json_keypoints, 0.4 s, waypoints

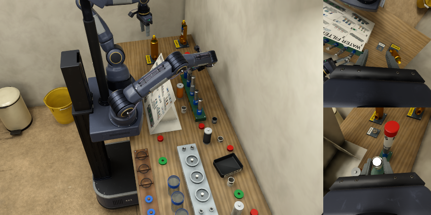R 514 161 187, -34 59 -73, 87 50 0, 31. L 260 299 394, 0 -1 -100, -36 93 -1, 52. Base. Camera 85 -1281 1416, 11 67 -73, 98 -18 -2
{"right": {"points": [555.3, 90.0, 274.9, 492.3, 148.1, 187.0, 536.5, 173.5, 187.0]}, "left": {"points": [260.2, 300.2, 514.0, 247.5, 332.9, 393.8, 273.1, 266.0, 394.3]}, "base": [0.0, 0.0, 0.000]}

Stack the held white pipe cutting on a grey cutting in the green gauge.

{"right": {"points": [555.0, 89.5, 266.4, 482.5, 142.8, 179.2, 545.0, 178.8, 179.1]}, "left": {"points": [260.0, 300.2, 514.1, 247.2, 332.9, 393.9, 272.8, 265.9, 394.3]}, "base": [0.0, -0.2, 0.000]}
